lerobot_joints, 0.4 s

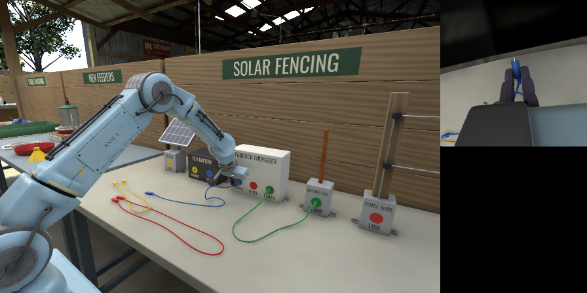R joints 3 46 -3 86 4 27 -20, 725 -54 58, 43 0 -90, 0 -100 0, 11. Torso joints 499. Base. Camera 12 -487 427, 79 55 -25, 57 -82 0
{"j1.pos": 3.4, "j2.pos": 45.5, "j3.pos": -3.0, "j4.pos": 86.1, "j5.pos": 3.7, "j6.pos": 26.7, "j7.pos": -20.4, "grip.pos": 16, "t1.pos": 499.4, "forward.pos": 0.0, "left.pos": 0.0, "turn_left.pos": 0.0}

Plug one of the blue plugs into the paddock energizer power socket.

{"j1.pos": 3.2, "j2.pos": 47.0, "j3.pos": -3.3, "j4.pos": 83.1, "j5.pos": 3.2, "j6.pos": 28.6, "j7.pos": -20.5, "grip.pos": 1, "t1.pos": 499.3, "forward.pos": 0.0, "left.pos": 0.1, "turn_left.pos": 0.0}
